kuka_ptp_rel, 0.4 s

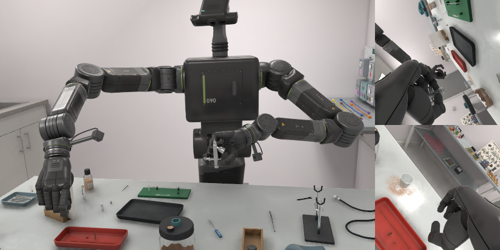R joints 101 48 -125 58 122 -32 -17, 643 -409 107, 6 1 -100, 97 24 7, 10, tips 17 29 107, 18 64 108, 6 44 74, -10 40 66, -21 39 60. L joints 51 37 -72 122 20 -29 -40, 445 -45 150, 90 -33 -29, 35 94 1, 0, tips 18 -35 106, 19 -55 108, 7 -45 62, -11 -43 55, -23 -42 51. Torso joints 370. Base. Camera 1378 -68 502, -97 -5 -24, -4 100 -4

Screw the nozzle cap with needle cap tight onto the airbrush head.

R: PTP_REL {A1 -6.50, A2 -5.23, A3 0.64, A4 -11.21, A5 0.92, A6 1.96, A7 4.37}
L: GRIP(0.0)
